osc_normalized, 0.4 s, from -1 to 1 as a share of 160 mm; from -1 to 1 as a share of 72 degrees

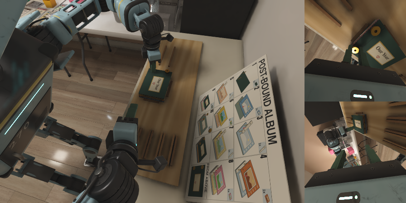R 471 41 1019, -13 90 -41, -1 -41 -91, 60. L 446 395 878, -1 1 -100, 43 -90 -1, 19. Camera 589 -180 1436, -15 56 -81, 98 21 -4

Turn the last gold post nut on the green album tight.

[0.000, 0.000, 0.000, 0.000, 0.000, 0.000, -0.09, 0.000, 0.000, 0.000, -0.011, 0.001, -0.570, 0.48]
